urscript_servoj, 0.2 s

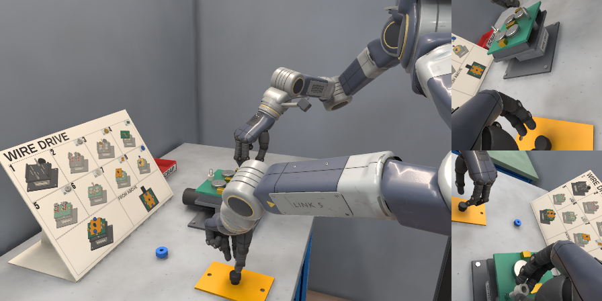R joints 39 52 -90 108 43 -65 18, 419 -2 155, 0 0 -100, 64 77 0, 8, tips 15 35 123, 24 58 125, 7 58 125, -10 43 56, -22 42 51. L joints 91 64 -119 102 85 -40 -45, 374 259 61, 0 0 -100, -61 79 0, 24, tips 15 -28 124, 24 -67 126, 6 -67 125, -10 -40 66, -21 -39 60. Torso joints 680. Base. Camera 190 797 486, 34 -88 -33, -93 -35 0
servoj([0.6733, 0.9075, -1.5782, 1.8888, 0.7430, -1.1393, 0.3077]) # right
rq_move(234) # right
set_thumb([0.015, 0.035, 0.123]) # right
set_index([0.024, 0.058, 0.125]) # right
set_middle([0.007, 0.058, 0.125]) # right
set_ring([-0.010, 0.043, 0.056]) # right
set_little([-0.022, 0.042, 0.051]) # right
servoj([1.5885, 1.1257, -2.0690, 1.7729, 1.4753, -0.7015, -0.7918]) # left
rq_move(192) # left
set_thumb([0.015, -0.028, 0.124]) # left
set_index([0.024, -0.067, 0.126]) # left
set_middle([0.006, -0.067, 0.125]) # left
set_ring([-0.010, -0.040, 0.066]) # left
set_little([-0.021, -0.039, 0.060]) # left
set_torso([0.680])
set_base([0.000, 0.000, 0.0000])

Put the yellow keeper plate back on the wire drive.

servoj([0.6833, 0.9010, -1.5868, 1.8952, 0.7273, -1.1306, 0.3067]) # right
rq_move(255) # right
set_thumb([0.017, 0.053, 0.116]) # right
set_index([0.022, 0.047, 0.121]) # right
set_middle([0.006, 0.047, 0.120]) # right
set_ring([-0.011, 0.043, 0.056]) # right
set_little([-0.022, 0.042, 0.050]) # right
servoj([1.5893, 1.1144, -2.0763, 1.7602, 1.4728, -0.6959, -0.8032]) # left
rq_move(188) # left
set_thumb([0.015, -0.026, 0.124]) # left
set_index([0.024, -0.068, 0.126]) # left
